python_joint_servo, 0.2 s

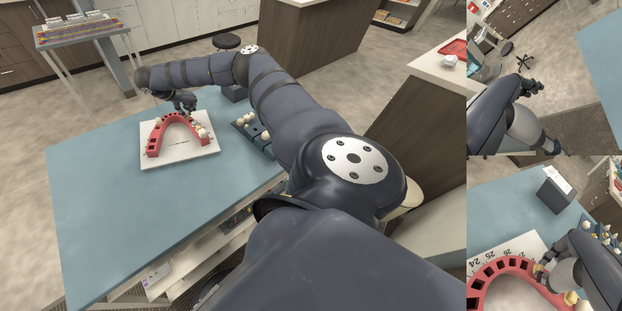R joints 87 41 -101 69 62 -98 125, 610 -411 73, 0 0 -100, -11 -99 0, 0, tips 15 37 124, 16 59 125, 7 45 62, -10 43 56, -22 41 51. L joints 87 61 -55 127 75 -100 59, 460 240 310, 0 0 -100, -100 0 0, 96, tips 15 12 123, 21 -106 124, 4 -106 125, -13 -107 122, -28 -104 102. Torso joints 719. Base. Head -52 52. Camera 97 -59 563, 38 -48 -79, -78 -62 0
right.servo_j([1.512, 0.719, -1.768, 1.203, 1.087, -1.713, 2.188])
right.gripper.move(0.000)
right.move_thumb(0.015, 0.037, 0.124)
right.move_index(0.016, 0.059, 0.125)
right.move_middle(0.007, 0.045, 0.062)
right.move_ring(-0.010, 0.043, 0.056)
right.move_little(-0.022, 0.041, 0.051)
left.servo_j([1.516, 1.068, -0.954, 2.215, 1.304, -1.743, 1.023])
left.gripper.move(0.096)
left.move_thumb(0.015, 0.012, 0.123)
left.move_index(0.021, -0.106, 0.124)
left.move_middle(0.004, -0.106, 0.125)
left.move_ring(-0.013, -0.107, 0.122)
left.move_little(-0.028, -0.104, 0.102)
torso.move(0.719)
base.move(0.000, 0.000, 0.000)
head.move(-0.901, 0.906)

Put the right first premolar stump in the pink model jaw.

right.servo_j([1.500, 0.716, -1.767, 1.196, 1.082, -1.703, 2.190])
right.move_thumb(0.017, 0.054, 0.118)
right.move_index(0.019, 0.043, 0.119)
right.move_middle(0.007, 0.044, 0.063)
right.move_ring(-0.010, 0.043, 0.055)
right.move_little(-0.021, 0.041, 0.051)
